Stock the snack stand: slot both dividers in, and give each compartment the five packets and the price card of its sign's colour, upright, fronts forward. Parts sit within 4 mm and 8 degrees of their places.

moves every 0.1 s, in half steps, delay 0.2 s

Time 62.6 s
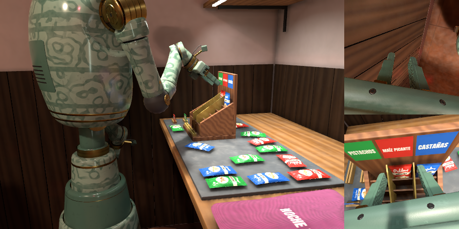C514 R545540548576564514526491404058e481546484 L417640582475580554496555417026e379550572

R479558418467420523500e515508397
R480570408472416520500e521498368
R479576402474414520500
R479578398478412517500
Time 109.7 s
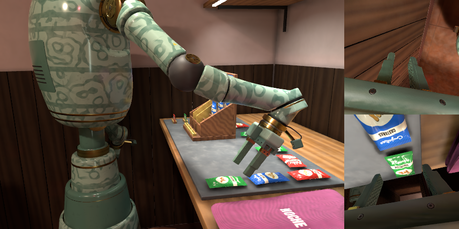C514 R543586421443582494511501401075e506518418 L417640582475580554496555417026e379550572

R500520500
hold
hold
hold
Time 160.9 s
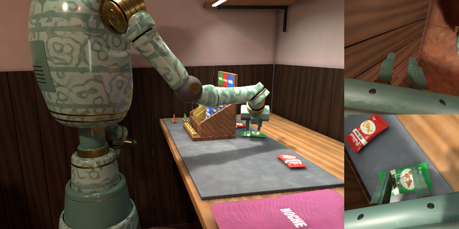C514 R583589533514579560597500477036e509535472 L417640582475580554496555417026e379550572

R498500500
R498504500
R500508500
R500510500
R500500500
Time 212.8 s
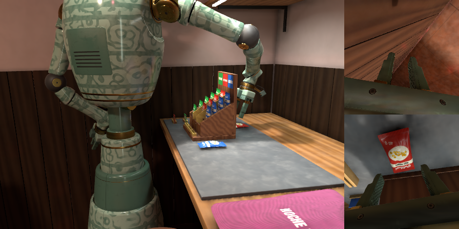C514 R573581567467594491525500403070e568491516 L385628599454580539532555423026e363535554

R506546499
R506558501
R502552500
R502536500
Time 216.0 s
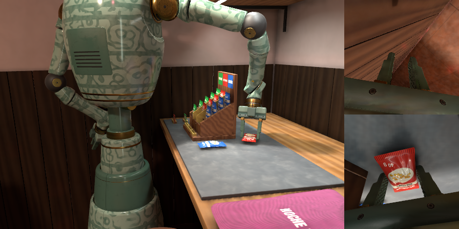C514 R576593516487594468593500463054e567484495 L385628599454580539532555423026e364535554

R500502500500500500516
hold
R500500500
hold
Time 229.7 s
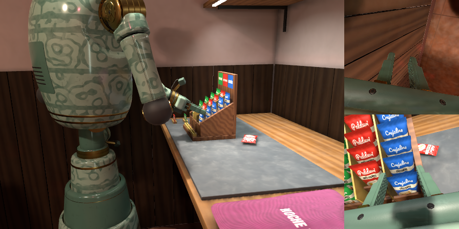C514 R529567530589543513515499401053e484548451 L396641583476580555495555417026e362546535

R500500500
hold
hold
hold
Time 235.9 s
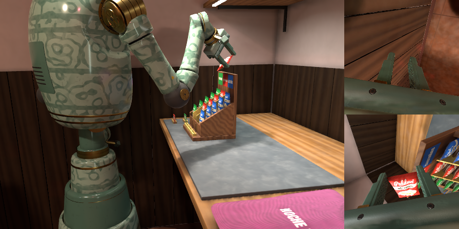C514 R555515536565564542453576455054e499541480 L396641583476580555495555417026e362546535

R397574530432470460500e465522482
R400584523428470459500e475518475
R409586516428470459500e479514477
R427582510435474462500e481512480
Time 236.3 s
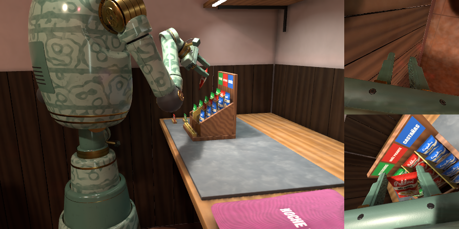C514 R535526543575561526482557419054e493544478 L396641583476580555495555417026e362546535

R446574505443478467500e490508485
R472552502459484477500e503500492
R490532501472490486500e510496497
R498514500485496494500
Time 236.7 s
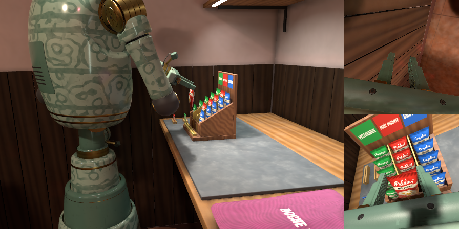C514 R519542546587548515509514401054e490546475 L396641583476580555495555417026e362546535

hold
hold
hold
R512510502
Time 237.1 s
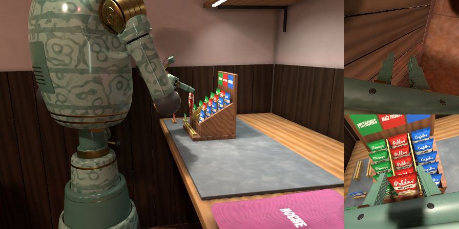C514 R518546546589543513514500401054e491546474 L396641583476580555495555417026e362546535

R523520503500498500500
R535530505
R537536505498498498500
R529542504
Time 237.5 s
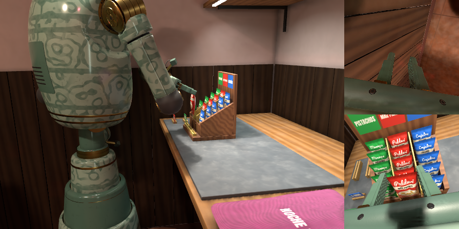C514 R520548546589543513514500401054e493545473 L396641583476580555495555417026e362546535

R516546502e519490493
R504550499e511494494
R500550498e505498495
R498542500e500500498
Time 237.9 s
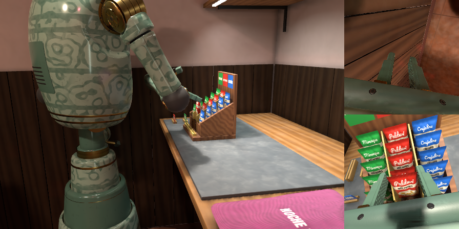C514 R526557547589543513515499401054e498543472 L396641583476580555495555417026e362546535

R498534500
R498520500
hold
hold
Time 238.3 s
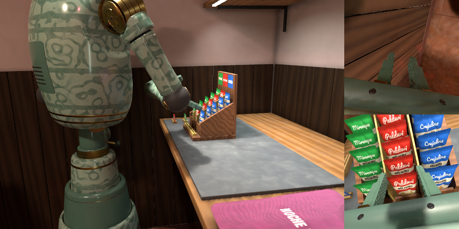C514 R527567547589543513515499401054e499542471 L396641583476580555495555417026e362546535

R500500500500500502504
hold
hold
hold
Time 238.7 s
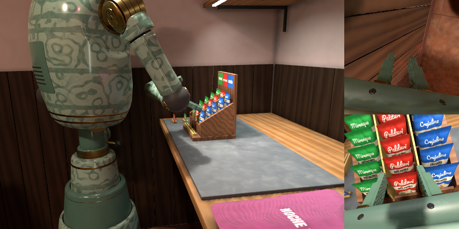C514 R527567547589543513515499401058e499542471 L396641583476580555495555417026e362546535

hold
hold
hold
R490488497 L510494503496508503540
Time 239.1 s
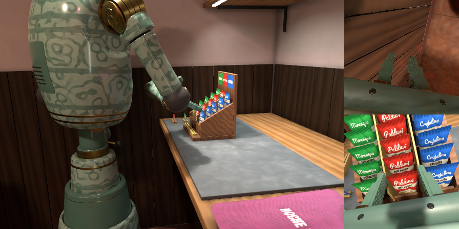C514 R527567547589543513515499401058e499542471 L396641583476580555495555417026e362546535

R479478495 L523488505491518505500
R477472491 L541476507485532508500
R484474482 L562464510479546513500
R504478457e509498462 L584446513472560516500
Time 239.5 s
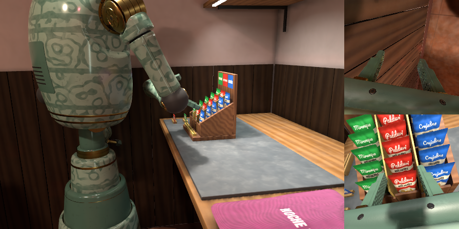C514 R524564546589544513515499401058e497543470 L399639584478582553487551415066e362546535

R523482428e525490432 L599432517468570518500
R540482402e536476405 L605422516468576518500
R546482387e540462388 L609416516470580516500
R549482383e541446384 L605414516471578510500
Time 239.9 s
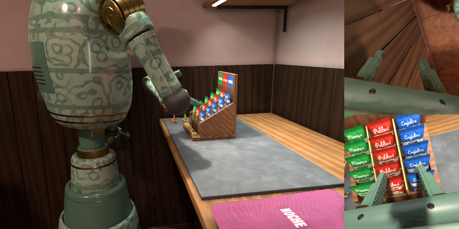C514 R525560536589544514516499401058e499543463 L417628587490590543445531423066e360547541

R549482385e541434384 L605414514474578505500
R546482391e536422392 L605412514478580501500
R542484402e530418405 L608410512481582496500
R531488427e519432433 L611414514489584491500
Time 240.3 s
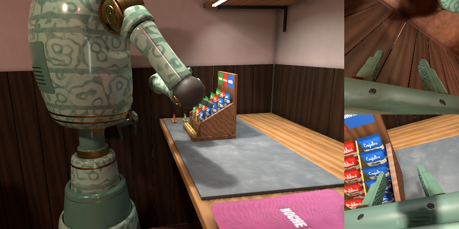C514 R535556512589543514516499401058e507533439 L439610590504596527409515461066e367550552

R520494453e511454460 L617420513496586486500
R509496479 L623432516506586481500
L630440519513586478500
L632452523523584477500
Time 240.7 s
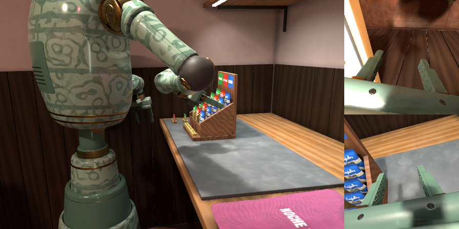C514 R541554499589543514515499401058e512518423 L459594592520597515402518511066e379551567

L634458525529582476500
L637466526537580475500e569464568
L633472527541576474500e568462554
L612482522542566478500e558466541
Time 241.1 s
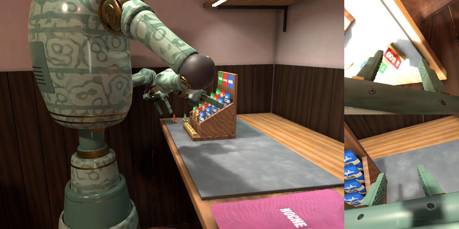C514 R541554498589543513515499401058e512517422 L490582597544589510436523574066e393546586

L589490519538556481500e545470532
L556500511526540484500
L529506506517524490500
L510506503507512495500
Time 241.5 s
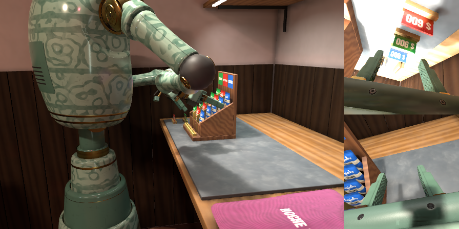C514 R541554498589543513515499401058e512517423 L510579601559580510474506596066e405539595

hold
L500500500500500498500
hold
hold
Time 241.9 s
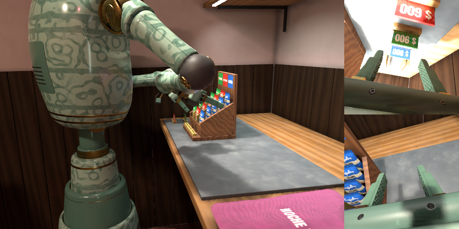C514 R541554498589543513515499401058e512517423 L514580602563577509486500599066e407537597

L498508500501500496500
L498518498501500490500
L498534500502498486500
L496546501502498484500
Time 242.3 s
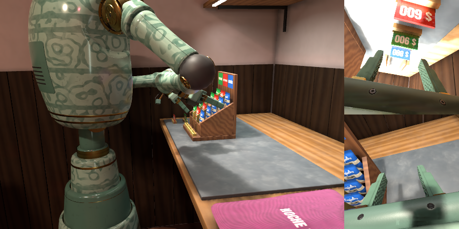C514 R541554498589543513515499401058e512517423 L514580602564576509486500599066e406538597

L496542501502500488500
L496532499501500494500
L500516500
L500506498
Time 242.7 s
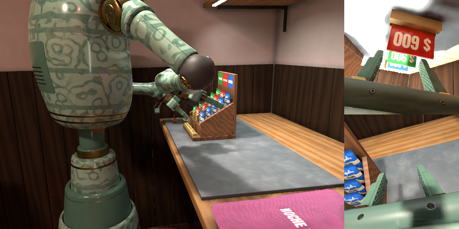C514 R541554498589543513515499401058e512517423 L513589602572569511485500599066e402540595

hold
hold
L498498500500500500480
hold
L500500500
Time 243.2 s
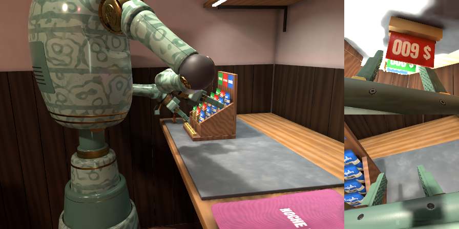C514 R541554498589543513515499401058e512517423 L513591602572568511485500599066e402540594

hold
L500500500
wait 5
L500502502
hold
hold
R500500500
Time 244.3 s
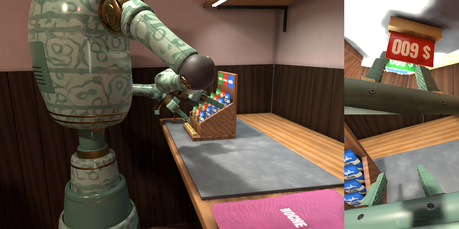C514 R541554498589543513515499401058e512517423 L513590602572568511485500599049e402540594

L500498500
L500486500
L500470498
L498444484e492502501
L493428465500502502500e491506493
L487428431499502506500
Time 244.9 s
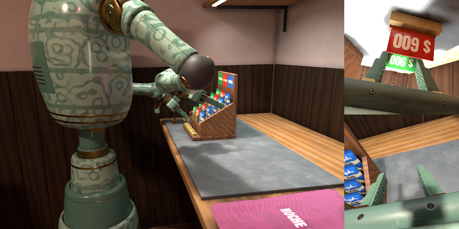C514 R541554498589543513515499401058e512517422 L513589602572568511485500599049e402540595

L483442401497500508500
L482466381497500510500
L488490377499500510500
L493514386499500510500e518524425
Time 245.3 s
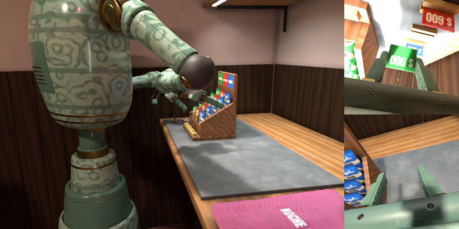C514 R541554498589543513515499401058e512517422 L511574589570571510486500599049e401543591

L497528400499500508500
L499532434
L502528466500500502500
L502516486
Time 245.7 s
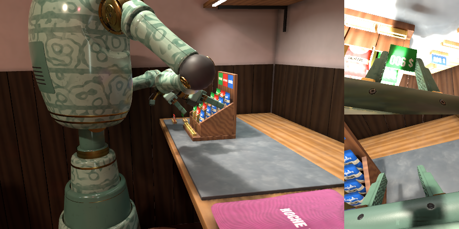C514 R541554498589543513515499401058e512517423 L509575568565575509486500599049e404547577

hold
hold
hold
hold
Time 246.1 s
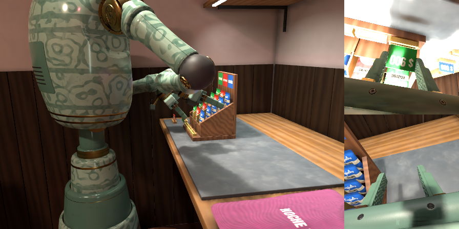C514 R541554498589543513515499401058e512517423 L509580561564576510485500599049e405548574

hold
L508504503501500494500
L517506504502500486500
L519508506502500482500
L517506506502500482500
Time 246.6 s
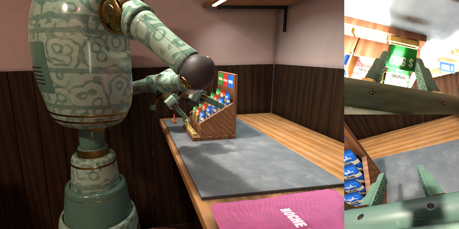C514 R541554498589543513515499401058e512517422 L510580561565575510485500599049e405548574

L510502503500500488500
hold
hold
hold
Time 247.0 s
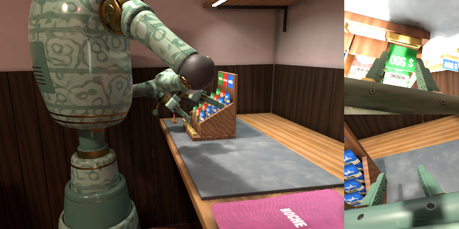C514 R541554498589543513515499401058e512517422 L514581562573567510485501599049e404548576

hold
L500500500
L500504500
L500508500
L498510498
L498510500
L500510500
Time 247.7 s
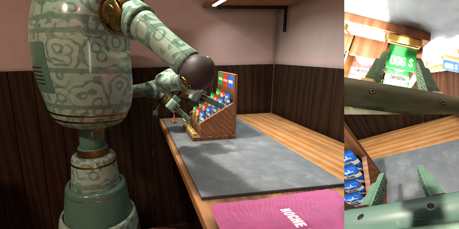C514 R541554498589543513515499401058e512517422 L514582562573567510485501599049e404548576

L500510500
L500510500
L498510500
L498510500
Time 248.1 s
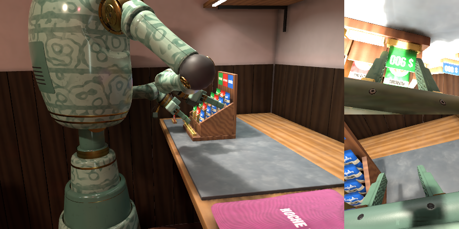C514 R541554498589543513515499401058e512517422 L514584562573567510485501599049e404548576

hold
hold
L500500500
hold
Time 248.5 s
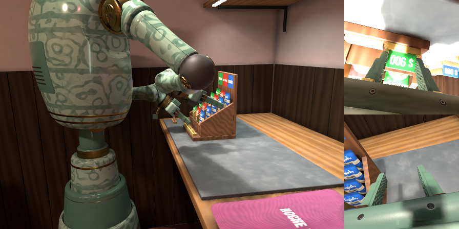C514 R541554498589543513515499401058e512517422 L514586562573567510485501599049e403548576

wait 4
L500500500500500500510
L500500500500500500506
hold
hold
hold
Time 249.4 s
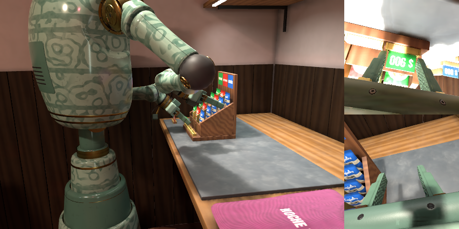C514 R541554498589543513515499401058e512517422 L514586562573567510485501599055e403548576

hold
hold
L490484499
L480468499
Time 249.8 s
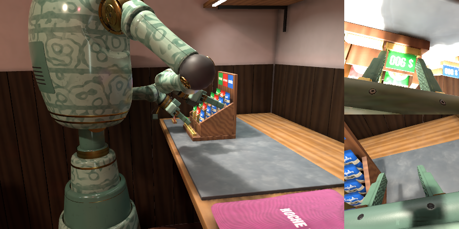C514 R541554498589543513515499401058e512517422 L514586562573567510485501599055e404548576

L467450508499500506500
L461438523498498512500
L459438558494498519500
L462446592490498519500e491484554
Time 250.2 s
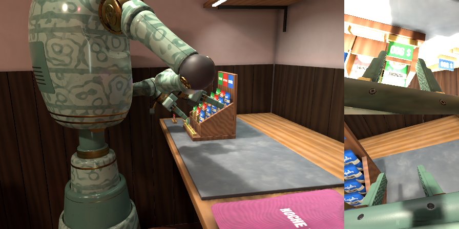C514 R541554498589543513515499401058e512517422 L509578563572569510485501599055e401548577

L467472615493500507500e469478569
L474500622497500490500e445476572
L479528614505500477500e429480556
L482544593512502470500e428488532
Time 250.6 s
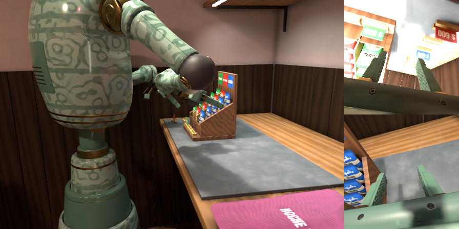C514 R541554498589543513515499401058e512517422 L501570582566575507484504599055e397545587

L488544560513502474500e449496509
L492536531508500485500e471502498
L495520511503500494500e489504495
L498506502502500498500e496502497
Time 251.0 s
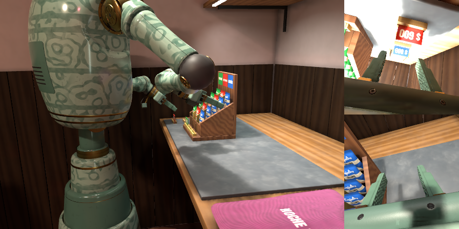C514 R541554498589543513515499401058e512517422 L498577598577563510486501599055e384542595

hold
hold
L500510498500500500511
L500520498
